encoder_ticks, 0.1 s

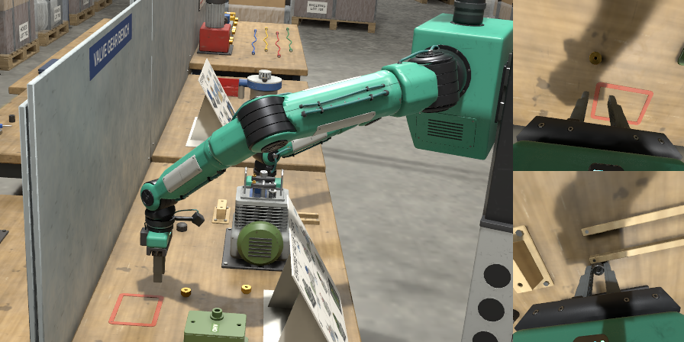R joints 51 19 -81 73 -124 75 125, 589 -75 25, 0 0 -100, -93 -36 0, 20. L joints 77 48 -120 66 -81 50 39, 627 474 67, 0 0 -100, -38 92 0, 35. Torso joints 781. Base. Camera -214 1908 933, 36 -87 -34, -91 -41 6
2629,2260,1122,2874,633,2904,3468,20,2928,2599,685,2800,1127,2621,2493,35,781,0,0,2048

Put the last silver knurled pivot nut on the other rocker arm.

2645,2274,1130,2914,642,2934,3482,0,2928,2599,685,2800,1127,2621,2494,35,781,0,0,2048
